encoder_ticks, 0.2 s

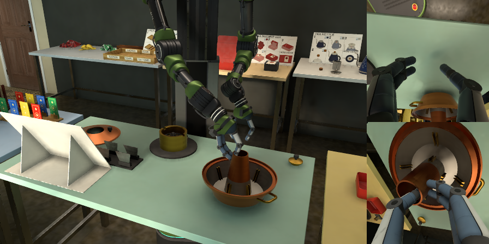R joints -29 30 45 52 -30 117, 632 161 158, 18 27 -95, -52 -79 -32, 0, tips 0 -10 144, 12 6 146, -12 6 146. L joints -18 -30 103 -44 -66 -72, 306 223 79, 21 -8 -97, 34 94 0, 48, tips 0 33 146, 12 -32 146, -12 -32 147. Torso joints 833. Base. Camera 1671 61 736, -92 -7 -40, -8 100 -1
1716,2392,2562,2637,1706,3382,0,0,-10,144,12,6,146,-12,6,146,1849,1705,3224,1545,1298,1233,48,0,33,146,12,-32,146,-12,-32,147,833,0,0,2048

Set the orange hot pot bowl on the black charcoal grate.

1716,2372,2626,2591,1680,3437,1,0,12,131,12,-12,137,-12,-14,136,1848,1704,3225,1544,1298,1234,48,0,33,146,12,-32,146,-12,-32,147,833,0,0,2048
